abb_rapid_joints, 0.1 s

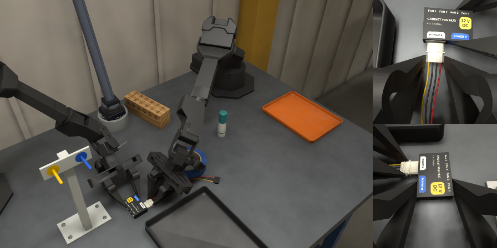R joints 72 24 117 -72 49 -55, 326 -123 14, 76 0 -65, 2 -100 3, 39. L joints 55 44 69 29 43 128, 361 -72 16, -2 -55 -83, -100 -1 2, 22. Camera 866 -344 777, -60 45 -66, 60 80 0
T_ROB_R: MoveAbsJ [72.1,23.6,117.2,-72.0,49.2,-54.7], vmax, fine, tool0;
T_ROB_R: g_MoveTo 39.0;
T_ROB_L: MoveAbsJ [54.7,43.8,69.3,29.4,42.9,127.9], vmax, fine, tool0;
T_ROB_L: g_MoveTo 22.0;

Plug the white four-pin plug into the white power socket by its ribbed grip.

T_ROB_R: MoveAbsJ [72.1,23.6,117.2,-71.9,49.2,-54.6], vmax, fine, tool0;
T_ROB_R: g_MoveTo 29.0;
T_ROB_L: MoveAbsJ [54.9,44.2,68.7,28.7,43.0,128.6], vmax, fine, tool0;
T_ROB_L: g_MoveTo 12.0;
